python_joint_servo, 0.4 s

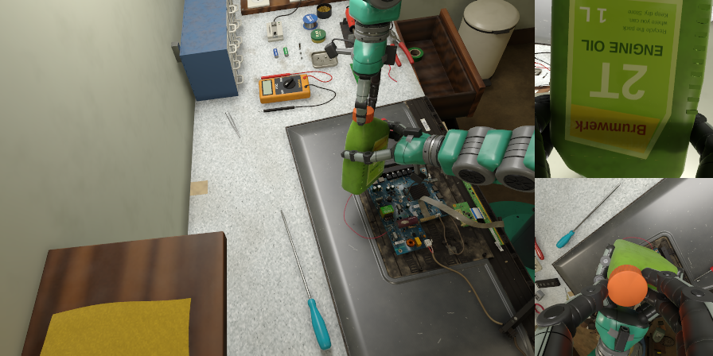R joints -1 15 -5 9 24 31 125, 727 -13 320, 9 30 -95, -40 -86 -31, 30, tips 0 -22 149, 12 26 150, -12 25 150. L joints -14 9 24 30 -52 -7 -118, 719 -10 220, 69 -60 -40, 72 65 26, 104, tips 0 59 146, 12 -62 147, -12 -61 147. Camera 904 526 939, 4 -56 -83, -99 10 -12
right.servo_j([-0.009, 0.254, -0.087, 0.154, 0.413, 0.538, 2.187])
right.gripper.move(0.030)
right.move_thumb(0.000, -0.022, 0.149)
right.move_index(0.012, 0.026, 0.150)
right.move_middle(-0.012, 0.025, 0.150)
left.servo_j([-0.250, 0.152, 0.422, 0.529, -0.912, -0.117, -2.064])
left.gripper.move(0.104)
left.move_thumb(0.000, 0.059, 0.146)
left.move_index(0.012, -0.062, 0.147)
left.move_middle(-0.012, -0.061, 0.147)

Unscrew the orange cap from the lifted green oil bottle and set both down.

right.servo_j([0.003, 0.247, -0.098, 0.165, 0.427, 0.526, 1.439])
right.gripper.move(0.015)
right.move_thumb(0.000, 0.024, 0.122)
right.move_index(0.012, -0.014, 0.133)
right.move_middle(-0.012, -0.014, 0.132)
left.servo_j([-0.254, 0.151, 0.428, 0.528, -0.925, -0.113, -2.065])
left.gripper.move(0.089)
left.move_thumb(0.000, 0.022, 0.145)
left.move_index(0.012, -0.030, 0.148)
left.move_middle(-0.012, -0.034, 0.149)
